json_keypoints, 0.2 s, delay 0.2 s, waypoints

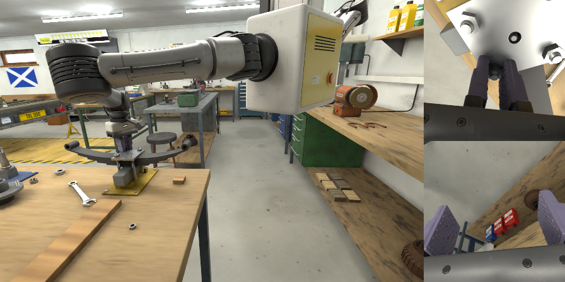R 275 -415 336, 0 0 -100, 0 -100 0, 94. L 437 426 128, 0 0 -100, -11 99 0, 16. Base. Camera -347 710 383, 70 -65 -30, -69 -72 -4
{"right": {"points": [274.7, -415.3, 456.2, 274.7, -358.3, 336.2, 274.6, -472.3, 336.2]}, "left": {"points": [436.7, 426.1, 247.8, 434.8, 443.9, 127.8, 438.7, 408.0, 127.9]}, "base": [0.0, 0.0, 0.000]}

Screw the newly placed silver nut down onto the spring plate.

{"right": {"points": [274.7, -415.3, 456.2, 274.8, -358.3, 336.2, 274.7, -472.3, 336.2]}, "left": {"points": [436.7, 426.1, 247.9, 441.1, 449.6, 127.9, 432.5, 402.3, 127.9]}, "base": [0.3, -0.3, 0.000]}
